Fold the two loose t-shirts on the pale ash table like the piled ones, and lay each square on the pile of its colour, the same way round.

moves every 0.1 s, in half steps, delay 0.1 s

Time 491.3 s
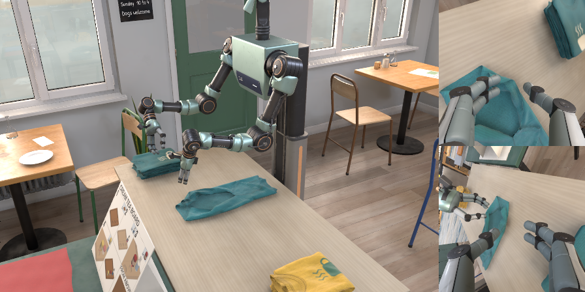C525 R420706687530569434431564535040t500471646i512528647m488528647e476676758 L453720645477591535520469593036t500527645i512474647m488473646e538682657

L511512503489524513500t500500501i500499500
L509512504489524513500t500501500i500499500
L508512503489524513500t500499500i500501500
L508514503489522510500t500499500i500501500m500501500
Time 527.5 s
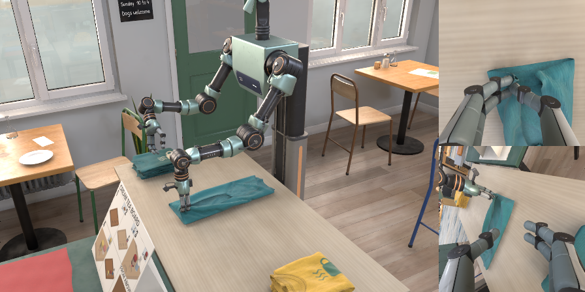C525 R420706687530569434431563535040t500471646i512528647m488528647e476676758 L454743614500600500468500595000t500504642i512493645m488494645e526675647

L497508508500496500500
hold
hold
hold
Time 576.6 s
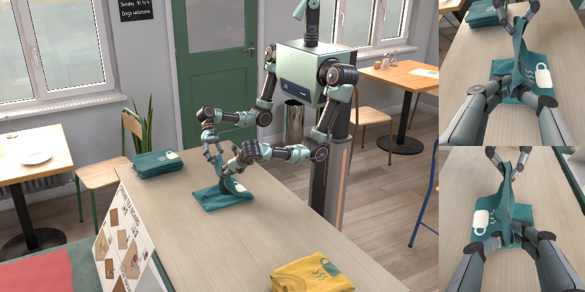C525 R487716672516573434411482458000t500489647i512506647m488505647e547691745 L502715639460573555589517542000t500506646i512494647m488494648e595690641

R496504497 L496504497
R491510496501500497500 L491510496502500499500
R487514493 L489514492503500496500
R487514493501500497500 L487514493
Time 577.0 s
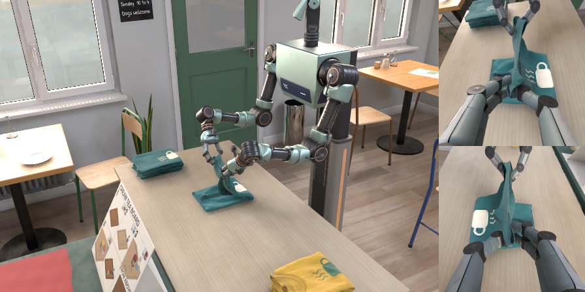C525 R485717671517573434411484458000t500489647i512506647m488505647e545690744 L500717638461573556589516542000t500506646i512494647m488493648e593690640

R487516493500500496500 L486518491503500496500
R485518492500500496500 L485520492
R482522491502500495500 L484522491503500496500
R482524491502500495500 L484522491503500496500
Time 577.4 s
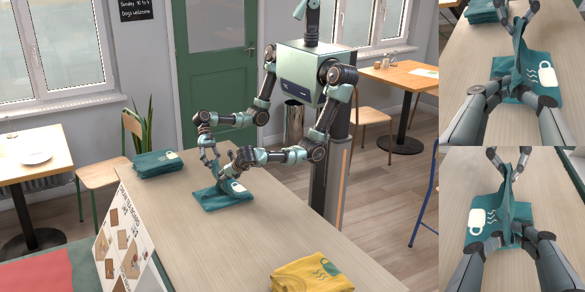C525 R482721669520573434410486458000t500489647i512506647m488505647e541689742 L497721636462573557590514542000t500506646i512494647m488493648e590688637

R483526493502500495500 L484524491503500496500
R485526492500500496500 L485526490503500496500
R485528492502500495500 L486530491504500495500
R486528494502500495500 L486530491504500495500
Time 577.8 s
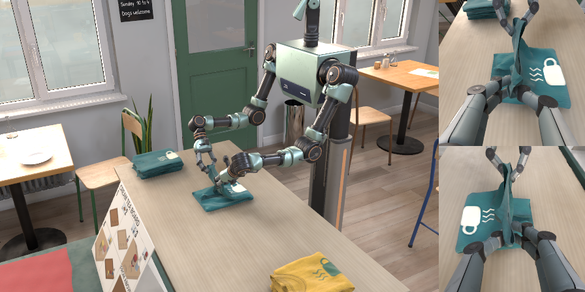C525 R478727667523572435410491458000t500489647i512506647m488505647e536686740 L494727634465573559590510542000t500506646i512494647m488494648e585685634

R487530493502500495500 L488530495504500495500
R490532494502500495500 L488530495503500496500
R491530496500500496500 L491530496503500496500
R492528497500502496500 L491530496503500496500
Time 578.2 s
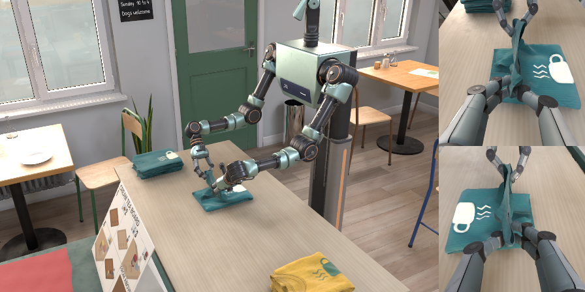C525 R475734666526572436410495457000t500489647i512506647m488505647e531684738 L491734633467572561591505542000t500506646i512494647m488494648e581682632

R492528497500502496500 L492528497503500496500
R494528497502500495500 L494528497503500496500
R495524498 L496524497504500498500
R497520499501500497500 L496522497504498498500
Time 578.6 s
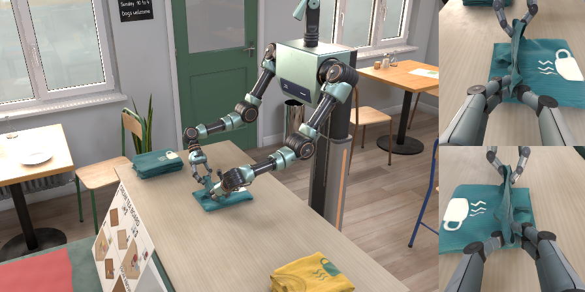C525 R473740665529571436409498458000t500489647i512506647m488505647e526681737 L489740632469571563591502542000t500506646i512494647m488494648e576678629

R497520499 L499520498
R497514499499500498500 L499514498502500499500
R501508502 L500508500
hold
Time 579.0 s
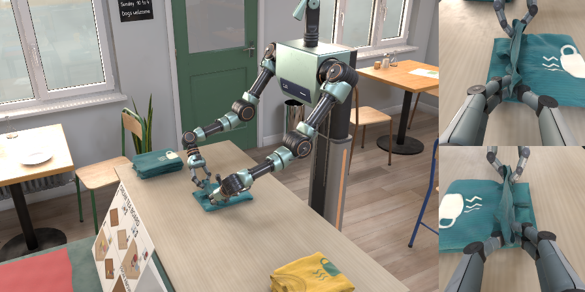C525 R472744665530571436409500458000t500489647i512506647m488505647e523678736 L488744631470570564591500542000t500506646i512494647m488494648e573675627

R503498501
L504496503
hold
hold
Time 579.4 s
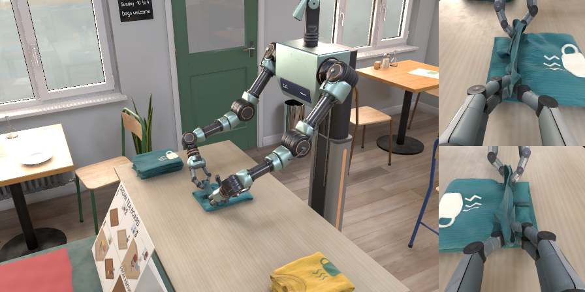C525 R472744665530571436409500458000t500489647i512506647m488505647e523678736 L488745632470570564591500542000t500506646i512494647m488494648e573676627

hold
hold
R503496501
hold
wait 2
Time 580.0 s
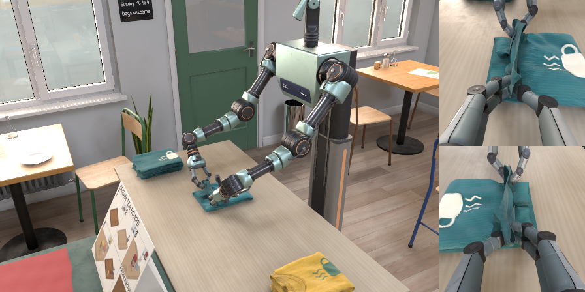C525 R472744665530571436409500458000t500489647i512506647m488505647e524678736 L488745632470570564591500542000t500506646i512494647m488494648e573676627

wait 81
R495496498497500504500t500527485i500481490m500481490 L491496496497500504500t500477487i500518491m500520489
R490494494496500509500t500518491i500488494m500489494 L480496492494500510500t500486492i500511494m500513493
R490494494495500512500t500499497i500505498m500506498 L482494491495500512500t500505498i500495498m500496497
R494496497495500512500t500500498i500503499m500504499 L491494496496500509500t500503500i500498500m500498499
R496494497496500509500t500491499i500512500m500512500 L496494497496498509500t500512500i500489500m500489499
